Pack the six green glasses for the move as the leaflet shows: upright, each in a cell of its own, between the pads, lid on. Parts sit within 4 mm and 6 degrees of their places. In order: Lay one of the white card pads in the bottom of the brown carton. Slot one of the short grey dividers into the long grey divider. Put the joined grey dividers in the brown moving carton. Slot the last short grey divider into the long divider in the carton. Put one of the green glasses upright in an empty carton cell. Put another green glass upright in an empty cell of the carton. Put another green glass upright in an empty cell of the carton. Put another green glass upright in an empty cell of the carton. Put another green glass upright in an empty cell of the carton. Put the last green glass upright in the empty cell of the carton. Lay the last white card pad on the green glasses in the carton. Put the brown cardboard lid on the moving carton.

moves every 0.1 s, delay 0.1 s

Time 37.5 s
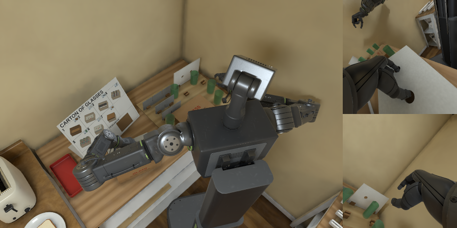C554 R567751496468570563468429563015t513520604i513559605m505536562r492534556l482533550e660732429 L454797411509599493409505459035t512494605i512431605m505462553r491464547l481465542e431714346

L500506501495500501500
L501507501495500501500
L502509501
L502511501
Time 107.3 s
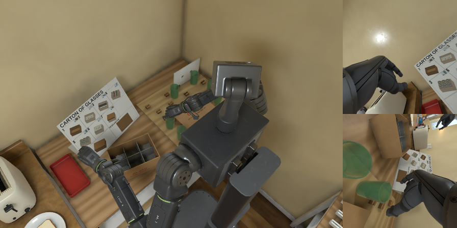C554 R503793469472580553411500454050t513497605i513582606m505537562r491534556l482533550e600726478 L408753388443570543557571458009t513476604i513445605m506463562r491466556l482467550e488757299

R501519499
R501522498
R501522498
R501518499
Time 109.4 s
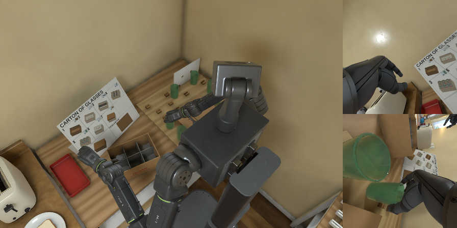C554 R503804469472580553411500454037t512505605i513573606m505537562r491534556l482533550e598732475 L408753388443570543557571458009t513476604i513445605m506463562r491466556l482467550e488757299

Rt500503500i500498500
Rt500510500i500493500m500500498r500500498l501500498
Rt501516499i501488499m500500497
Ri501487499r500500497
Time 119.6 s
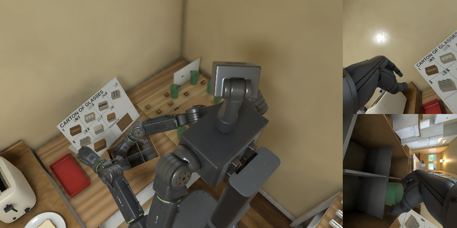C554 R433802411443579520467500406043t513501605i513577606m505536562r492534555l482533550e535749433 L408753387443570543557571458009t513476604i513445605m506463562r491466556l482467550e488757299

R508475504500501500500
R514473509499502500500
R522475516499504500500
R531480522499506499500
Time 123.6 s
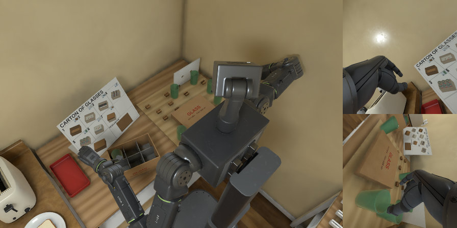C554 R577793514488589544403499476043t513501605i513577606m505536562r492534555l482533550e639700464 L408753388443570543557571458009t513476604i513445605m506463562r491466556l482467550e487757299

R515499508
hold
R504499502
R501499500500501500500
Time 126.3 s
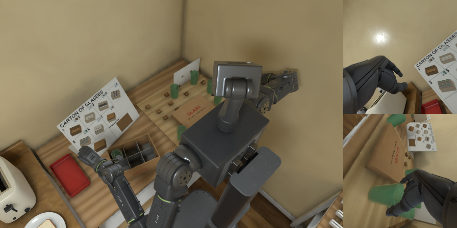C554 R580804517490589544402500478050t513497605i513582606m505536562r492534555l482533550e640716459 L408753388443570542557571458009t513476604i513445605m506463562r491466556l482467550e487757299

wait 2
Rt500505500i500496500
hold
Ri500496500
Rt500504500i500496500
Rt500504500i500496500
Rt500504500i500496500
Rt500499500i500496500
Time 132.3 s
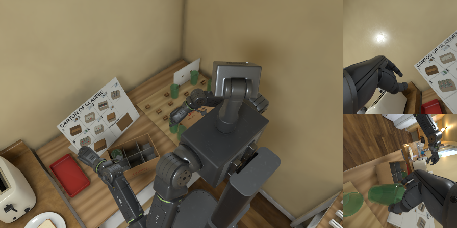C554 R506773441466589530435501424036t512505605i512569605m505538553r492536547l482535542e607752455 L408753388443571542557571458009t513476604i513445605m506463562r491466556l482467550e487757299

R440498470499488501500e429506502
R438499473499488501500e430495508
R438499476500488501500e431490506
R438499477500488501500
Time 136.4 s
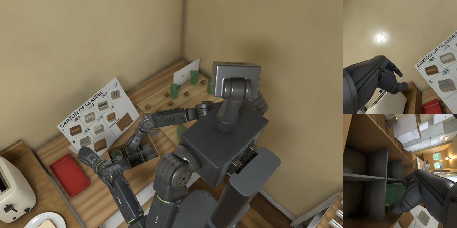C554 R450804419456588515467500405036t512505605i512569605m505538553r492536547l482535542e548753444 L408753387443570543557571458009t513476604i513445605m506463562r491466556l482467550e487757299

Rt500499500i500501500
Rt500499500i500501500
Rt500498500i499502500
Rt500498500i500502500
Rt500496500i500504500
Rt500497500i500505500m500499502r500500501l500500501
Rt500499500i500505500m500500505r500498503l500499503
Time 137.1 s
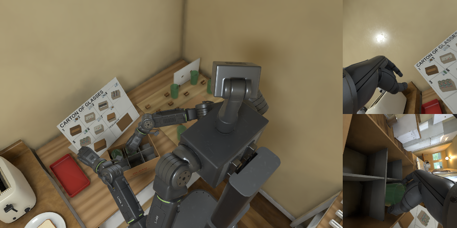C554 R450804419456588515467500406041t512501605i512572605m505538553r492536547l482535542e548753444 L408753387443570543557571458009t513476604i513445605m506463562r491466556l482467550e487757299

Rt500502500m500500505r500498506l501498505
Rm500500505r500499503l500499503
Rm500500505l501498503
Rr500500502l500499502
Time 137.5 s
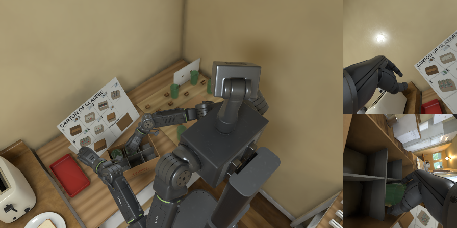C554 R450804419456588515467500406044t512501605i512577605m505537558r492534552l482534547e548753444 L408753387443570543557571458009t513476604i513445605m506463562r491466556l482467550e487757299

Rm500500503r500500502l501499502
hold
Rr500500502l500500501
Rl500500501
R501498500
R501495500r500499501
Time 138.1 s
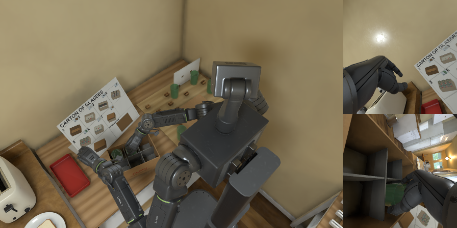C554 R450804419456588515467500406043t512501605i512577605m505537562r492534555l482532549e548753444 L408753387443570543557571458009t513476604i513445605m506463562r491466556l482467550e487757299

R502490500
R502483501
R505478502500501499500
R510473504499502498500
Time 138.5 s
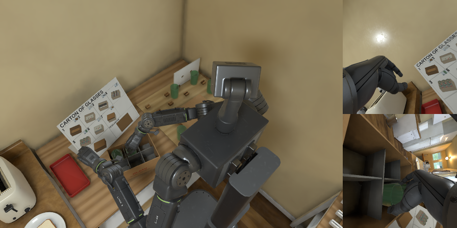C554 R450801419456588515467500406043t512501605i512577605m505537562r492534556l482532550e548753445 L408753387443570543557571458009t513476604i513445605m506463562r491466556l482467550e487757299

R518474508498503497500
R528477512497505496500
R538484518496507494500
R548491522494510491500
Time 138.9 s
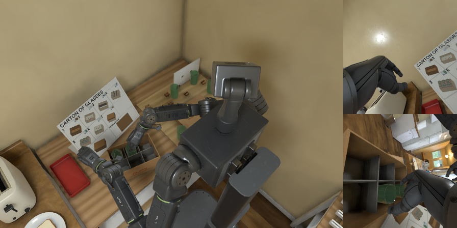C554 R455793421459590515464499407043t512501605i512577605m505537562r492534556l482532550e552752449 L408753387443570543557571458009t513476604i513445605m506463562r491466556l482467550e487757299

R555497526493511490500
R559500527493512489500
R560501528493512489500
R561502528493512489500
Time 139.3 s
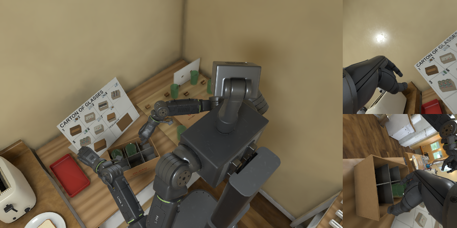C554 R472790429469594513453497412043t512501605i512577605m505537562r492534556l482532550e567753456 L408753387443570543557571458009t513476604i513445605m506463562r491466556l482467550e487757299

R561503528493512489500
R561503529493512489500
R560503528493512488500
R559503528493512488500
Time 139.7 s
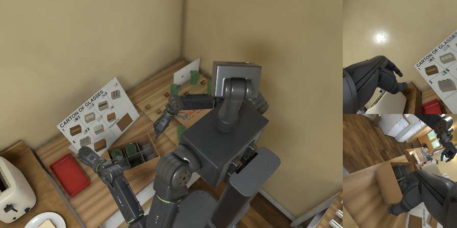C554 R493791438482598509440496420043t512501605i512577605m505537562r492534556l482532550e586752461 L408753387443570543557571458009t513476604i513445605m506463562r491466556l482467550e487757299

R555502525494511489500
R548502522495510491500
R538502517496508493500
R528501513497506495500
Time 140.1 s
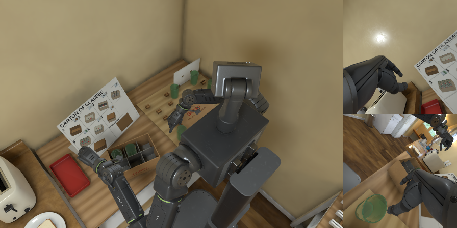C554 R512792446495600503430499429043t512501605i512577605m505537562r492534556l482532550e602746464 L408753388443570543557571458009t513476604i513445605m506463562r491466556l482467550e487757299

R518501508
R509500504499502498500
hold
hold
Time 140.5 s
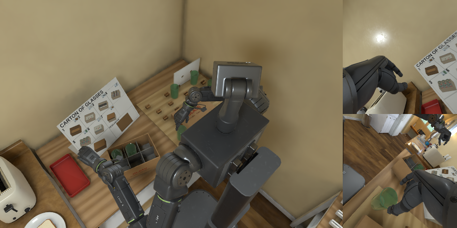C554 R519792450499600500426500432043t512501605i512577605m505537562r492534556l482532550e608743464 L408753388443570543557571458009t513476604i513445605m506463562r491466556l482467550e487757299

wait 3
R501500499
hold
hold
R501503499t500496500i500504500
R501507499
R500514498
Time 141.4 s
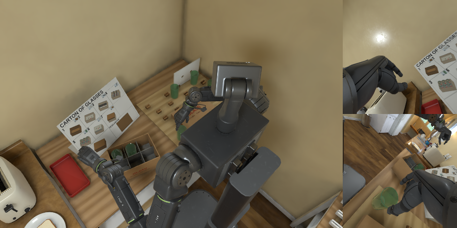C554 R520793450500600500426500433046t512499605i512579605m505537562r492534556l482532550e608743464 L408753388443570543557571458009t513476604i513445605m506463562r491466556l482467550e487757299

R500520498
R500523499
R501523499
R501518499
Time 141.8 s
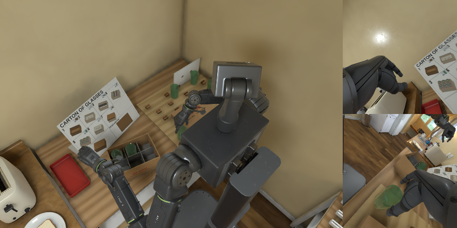C554 R519800450500600500426500433049t512497605i512581605m505537562r492534556l482532550e608745463 L408753388443570543557571458009t513476604i513445605m506463562r491466556l482467550e487757299

R501512499
hold
hold
hold
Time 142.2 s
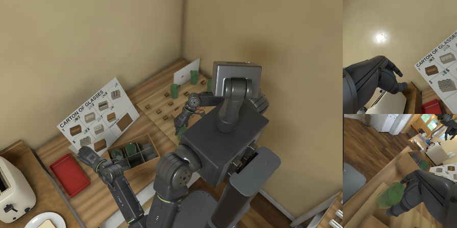C554 R519804449500600500426500433049t512497605i512581605m505537562r492534556l482532550e607747462 L408753388443570543557571458009t513476604i513445605m506463562r491466556l482467550e487757299

hold
Rt500504500i500495500
hold
Rt500504500i500495500
Rt500504500i500495500
Rt500504500i500495500
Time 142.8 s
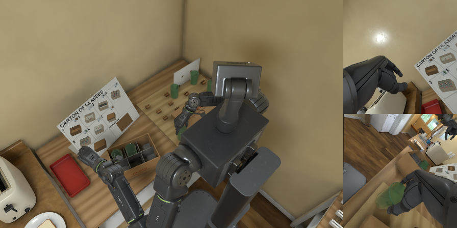C554 R519804449500600500426500433043t512501605i512576605m505537562r492534556l482532550e607747462 L408753388443570543557571458009t513476604i513445605m506463562r491466556l482467550e487757299

Ri500495500
Rt500503500i500495500
Rt500503500i500495500
Rt500501500i500498500
Rt501506500i501493500m500500499r500500499l500501499
Rt501512500i501488499m500500497r500500497l501500498
Rt501513500i501486499
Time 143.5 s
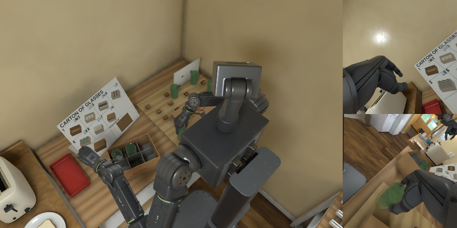C554 R519804449500600500426500433036t512505605i513570605m505537562r492534555l482533549e607747462 L408753388443570543557571458009t513476604i513445605m506463562r491466556l482467550e487757299

Rt501514499i501486498m500500497l501500498
Ri501486498m500500497r500500498l500500498
Rr500500498
Rt500515499m500500497r500500498l500500498
hold
Rm500500498r500500498l500501498
Rm500500498r500500498
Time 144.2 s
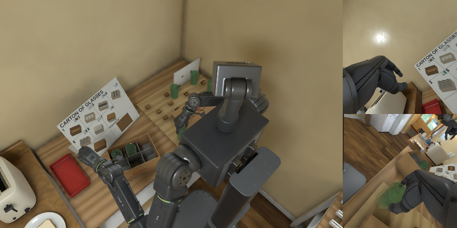C554 R519804449500600500426500433035t512505605i512569605m505537556r492533551l482533545e607747462 L408753388443570543557571458009t513476604i513445605m506463562r491466556l482467550e487757299

R501496500
R501492500
R501484500m500501498r500501499l500501499
R500476499
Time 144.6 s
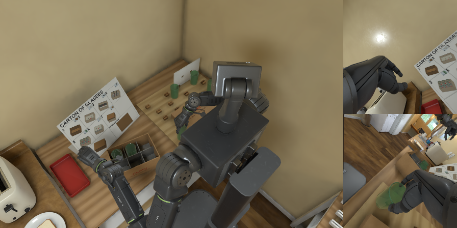C554 R519803450500600500426500433035t512505605i512569605m505537554r492533549l482534544e607747462 L408753388443570543557571458009t513476604i513445605m506463562r491466556l482467550e487757299

R498465498500499500500
R495458496500498500500
R488453494500495500500r499501499
R480453490499493500500e474491516
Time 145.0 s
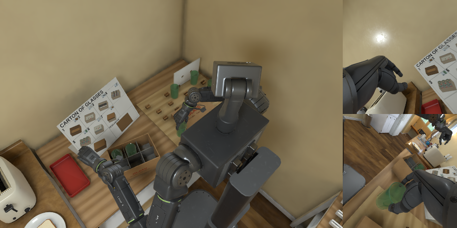C554 R518791449500600500427500432035t512505605i512569605m505538552r492534548l482535543e608744464 L408753388443570543557571458009t513476604i513445605m506463562r491466556l482467550e487757299

R469457486499490500500e460487521
R461463482499488500500e448481524
R453472479500486500500e438477523
R448479476500485500500e431478517
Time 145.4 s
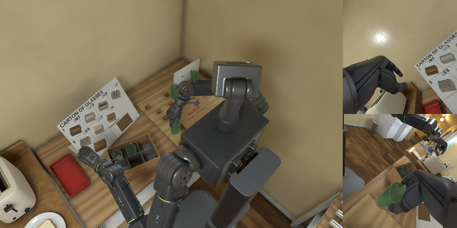C554 R508777445500600500435500424035t512505605i512569605m505538552r491535548l482535543e596740471 L408753388443570542557571458009t513476604i513445605m506463562r491466556l482467550e487757299

R444486475500485500500e427480509
R443491474500485500500e426484499
R443495474500485501500e427482492
R444497474500485501500e431485484
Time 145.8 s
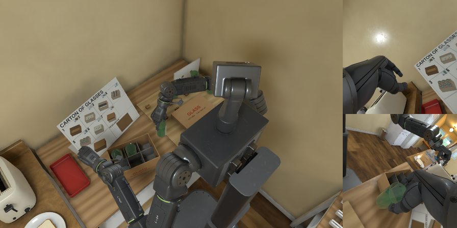C554 R488773437501600499450500413035t512505605i512569605m505538552r491535548l482535543e572733475 L408753388443570542557571458009t513476604i513445605m506463562r491466556l482467550e487757299

R450498477500487501500e439486481
R458498480500489501500e449485481
R470499485500492501500e463487485
R480499490500494501500
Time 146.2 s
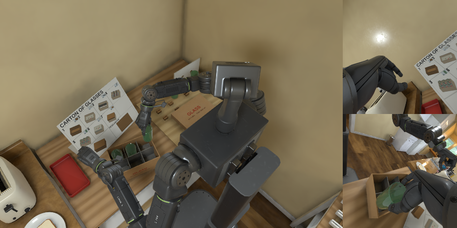C554 R471773430501600499464500407035t512505605i512569605m505538552r491535548l482535543e551728470 L408753387443571542557571458009t513476604i513445605m506463562r491466556l482467550e488757299

R490499494
hold
hold
R501499500
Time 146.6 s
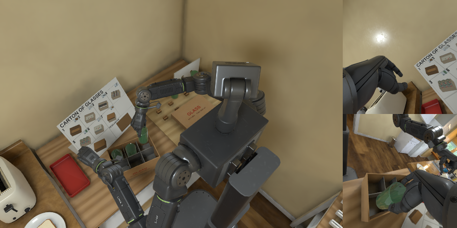C554 R467773428501600500468500405035t512505605i512569605m505538552r491535548l482535543e544726467 L408753387443570543557571458009t513476604i513445605m506463562r491466556l482467550e488757299

R501499500500500501500
hold
hold
R502502500
R502507500501501500500
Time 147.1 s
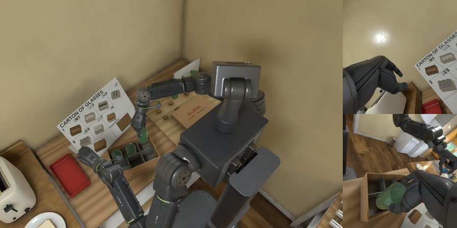C554 R467773428500600500468500405035t512505605i512569605m505538552r491535548l482535543e544726467 L408753387443570543557571458009t513476604i513445605m506463562r491466556l482467550e488757299

R502515500
R502522500
R501530500
R501535500
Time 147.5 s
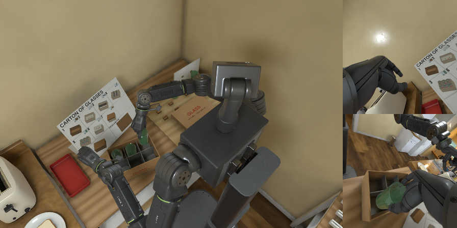C554 R467779428501600500467500406035t512505605i512569605m505538552r491535548l482535543e544728466 L408753387443570543557571458009t513476604i513445605m506463562r491466556l482467550e488757299

R502539500
R502541500
R502539500
R502536500
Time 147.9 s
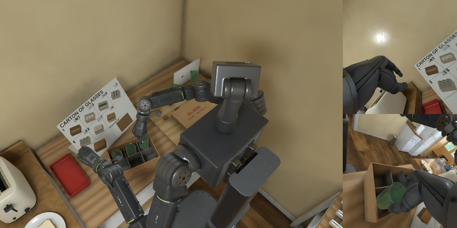C554 R467792428501600500467500406035t512505605i512569605m505538552r491535548l482535543e544734462 L408753387443571543557571458009t513476604i513445605m506463562r491466556l482467550e488757299

R502529500
R502521499
R502513500
R501506500
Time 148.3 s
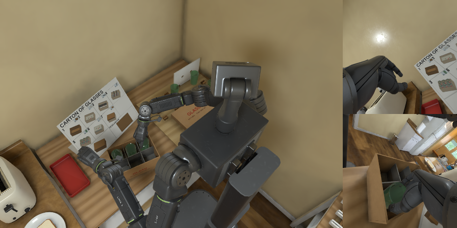C554 R467802428501600500467500406035t512505605i512569605m505538552r491535548l482535543e543738457 L408753387443571543557571458009t513476604i513445605m506463562r491466556l482467550e488757299

R501503500
hold
hold
hold
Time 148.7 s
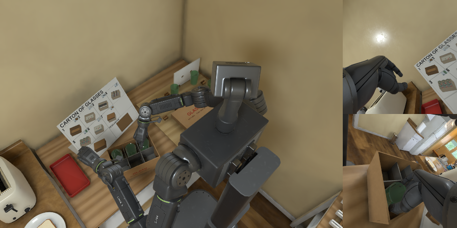C554 R467804428500600500467500406035t512505605i512569605m505538552r491535548l482535543e543739456 L408753387443570543557571458009t513476604i513445605m506463562r491466556l482467550e488757299

hold
R502498500
R502499500t500507500i501493500e499497502
Rt501500500i500499500
Rt500499500i500501500
Rt500498500i500502500
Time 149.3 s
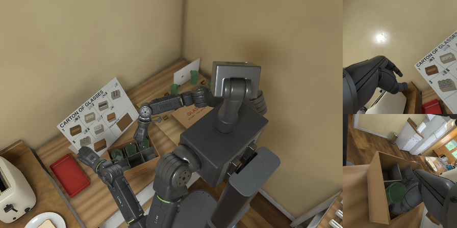C554 R467804428500600500467501406036t512505605i513570605m505538552r491535548l482535543e542738457 L408753387443570543557571458009t513476604i513445605m506463562r491466556l482467550e487757299

Rt500498500i500502500
Rt500497500i500503500
Rt500496500i500506500m500499504r500499502l500500501
Rt500498500m500498506r500499505l500499505
Rt501500500m500499507
Rt500501500m500500506l500499502
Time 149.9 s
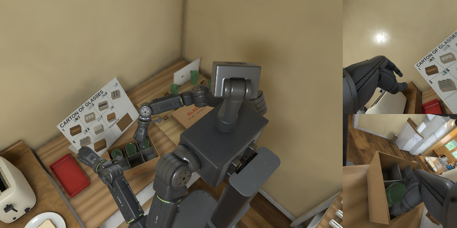C554 R467804428500600500467501406044t512500604i512576605m505537555r491534549l482534544e542738457 L408753387443570543557571458009t513476604i513445605m506463562r491466556l482467550e487757299

Rr500500502l500500501
Rm500500503l500500501
Rr500500502
Rl501500501
Rr500500502l501500501
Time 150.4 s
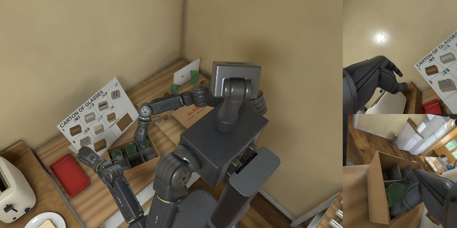C554 R467804428500600500467501406044t512501604i512577605m505536562r491534554l481533548e542738457 L408753387443570543557571458009t513476604i513445605m506463562r491466556l482467550e487757299

hold
Rl500500501
hold
R502499500
Rl500499501
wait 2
R502496500
R502492500
R502485500
R502480502
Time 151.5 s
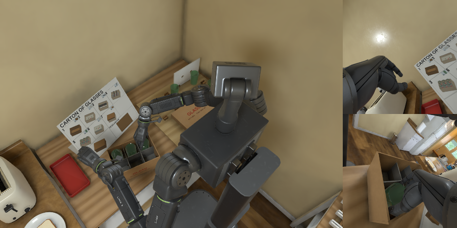C554 R467803428500600500467501406044t512501604i512577605m505536562r491534556l482533550e543738458 L408753387443570543557571458009t513476604i513445605m506463562r491466556l482467550e487757299

R504475507500502501500
R507474513501504501500
R511475523501507501500
R515480533502509502500
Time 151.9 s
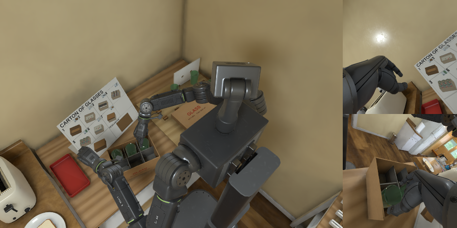C554 R468795430500600501465501406044t512501604i512577605m505536562r491534556l482533550e545735462 L408753387443570543557571458009t513476604i513445605m506463562r491466556l482467550e487757299

R520488545502513502500
R524494553503515503500e538492525
R526498559503517503500e541492524
R527500561503517503500e541492520
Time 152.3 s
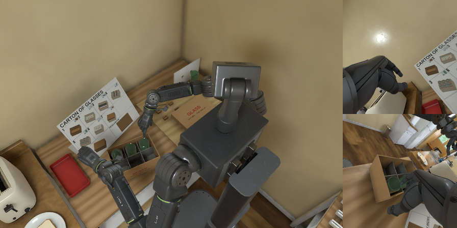C554 R474790443498600504453502412044t512501604i512577605m505536562r491534556l482533550e556733470 L408753387443570543557571458009t513476604i513445605m506463562r491466556l482467550e487757299

R527501561503517503500e540494517
R527501561504517503500
R527502561504517503500
R527501561504518503500
